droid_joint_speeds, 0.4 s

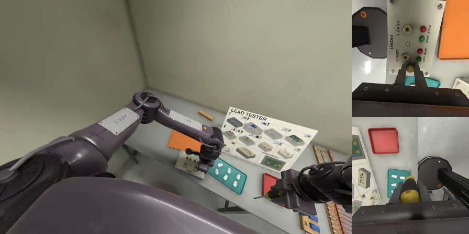R joints 120 83 -129 137 -81 -4 57, 305 -304 235, 0 1 -100, -100 7 0, 33. L joints 74 4 -110 86 -68 -15 80, 371 -39 67, 0 0 -100, 100 -3 0, 18. Torso joints 829. Base. Head 20 50. Camera 127 24 755, 60 22 -77, 34 -94 0

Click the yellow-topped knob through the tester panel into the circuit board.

[0.00, 0.00, 0.00, 0.00, 0.00, 0.00, 0.00, 1.00, 0.00, 0.00, 0.00, 0.00, -0.01, 0.00, 0.00, 0.70, 0.000, 0.000, 0.000, 0.000, 0.00, 0.00]
